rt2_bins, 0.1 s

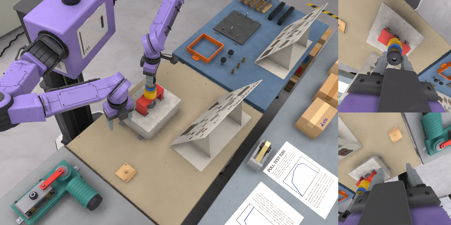R 380 -260 283, -1 0 -100, -58 -82 0, 62. L 380 14 242, 0 0 -100, -15 99 0, 40. Base. Camera 716 -770 1237, -16 54 -82, 91 40 8

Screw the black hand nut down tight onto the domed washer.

0 128 128 128 128 128 128 86 128 129 128 128 128 86 173 128 128 128
